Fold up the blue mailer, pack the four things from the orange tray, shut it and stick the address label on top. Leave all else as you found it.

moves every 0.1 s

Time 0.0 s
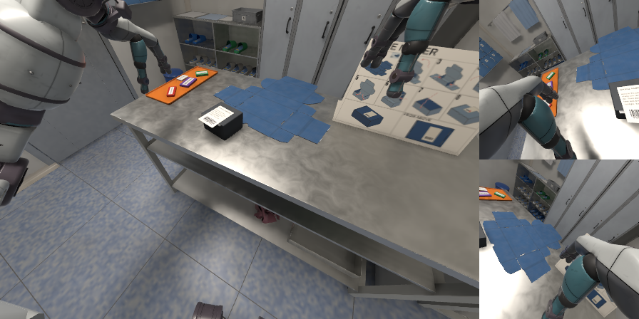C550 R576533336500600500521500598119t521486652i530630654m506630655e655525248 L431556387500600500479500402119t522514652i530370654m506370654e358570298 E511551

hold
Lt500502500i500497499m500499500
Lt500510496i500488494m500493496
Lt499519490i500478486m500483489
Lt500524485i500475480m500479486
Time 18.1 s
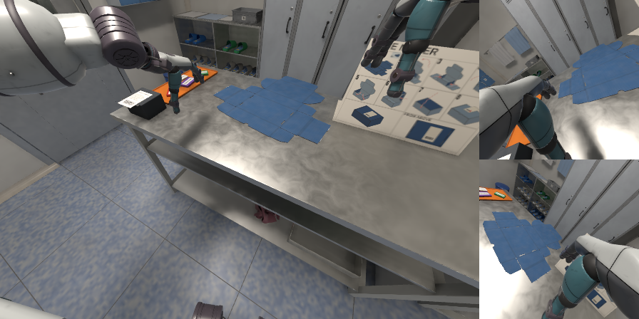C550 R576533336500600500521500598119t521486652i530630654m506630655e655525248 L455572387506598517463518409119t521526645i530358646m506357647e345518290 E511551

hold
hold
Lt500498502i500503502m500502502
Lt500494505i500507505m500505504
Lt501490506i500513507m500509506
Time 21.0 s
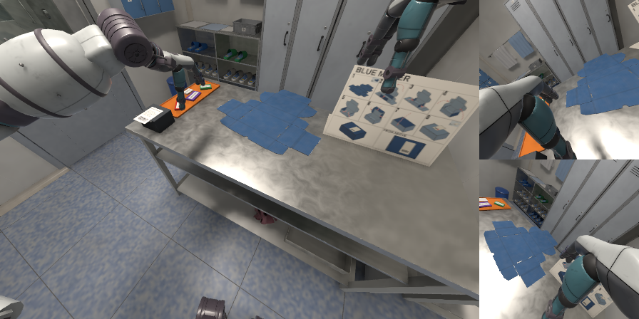C550 R577534342500600500521500598119t521486652i530630654m506630655e651536257 L456573392507598516463518409119t521514652i530371654m506370655e349553297 E511551

B502512490
B502517485
L498501501 B503522481
B504526478
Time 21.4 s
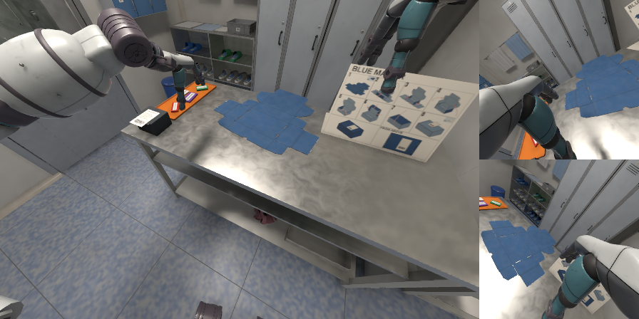C550 R577534342500600500521500598119t521486652i530630654m506630655e652536257 L456573392507598516463518409119t521514652i530371654m506370655e349553297 E511551

B504530475
B505533472
B505535470
B506536469
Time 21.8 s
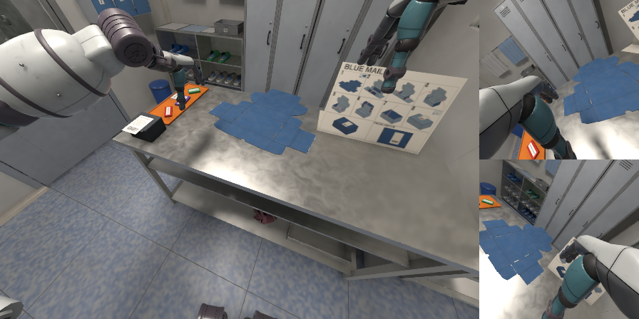C550 R577534342500600500521499598119t521486652i530630654m506630655e652536257 L456573393507598516463518409119t521514652i530371654m506370655e350553297 E511551

B506537469
B506537469
B505535469
B505533471
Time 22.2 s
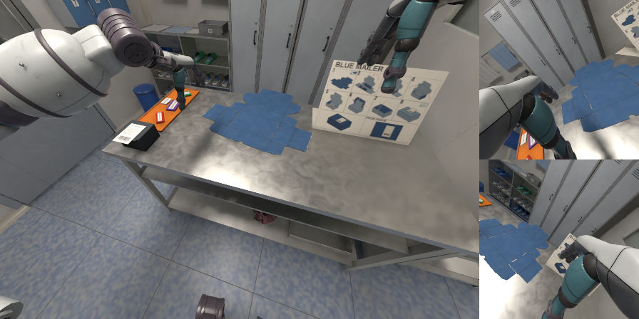C550 R577534342500600500521500598119t521486652i530630654m506630655e652536257 L456573392507598516463518409119t521514652i530371654m506370655e350553297 E511551

B504531473
B504528476
B503524479
B503520484
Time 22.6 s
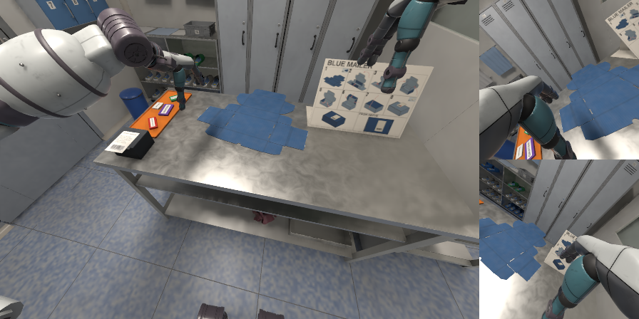C550 R577534342500600500521499598119t521486652i530630654m506630655e652536257 L456573392507598516463518409119t521514652i530371654m506370655e350553297 E511551

B502515488
B501509492
hold
hold
